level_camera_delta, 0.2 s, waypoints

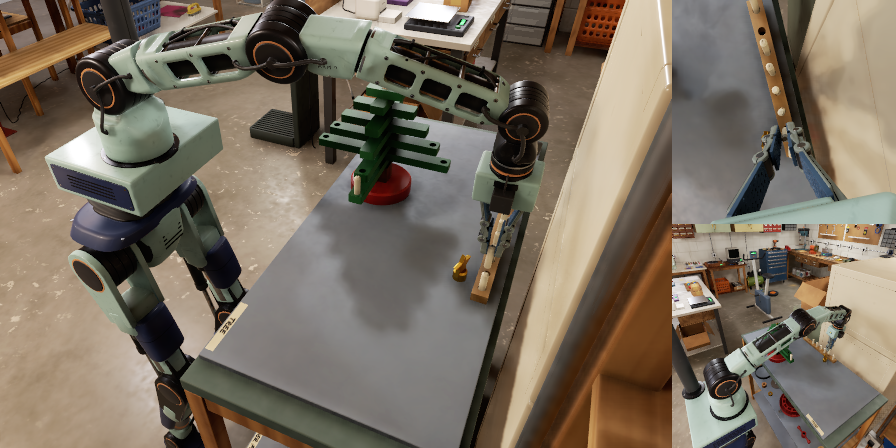R 275 609 670, 7 99 13, 92 -1 -40, 12. Base. Camera 707, -1 64 77, 100 1 0

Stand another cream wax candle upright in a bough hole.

R494463526501500501496 B500500500
